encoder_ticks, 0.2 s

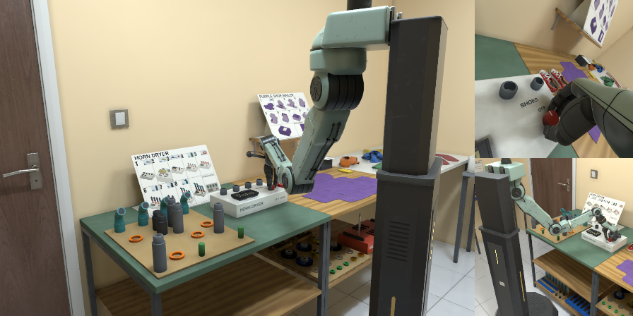R joints 44 33 77 -19 -78 31, 551 -519 92, 0 0 -100, 24 -97 0, 29, tips 20 32 148, 31 80 150, 8 79 150, -13 48 80. Torso joints 609. Base. Camera -232 968 584, 54 -82 -21, -84 -55 -2
2545,2419,2926,1827,1159,2403,29,20,32,148,31,80,150,8,79,150,-13,48,80,609,0,0,2048

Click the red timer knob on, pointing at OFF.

2545,2420,2930,1827,1155,2402,0,23,62,138,29,67,146,7,66,144,-13,48,76,609,0,0,2048
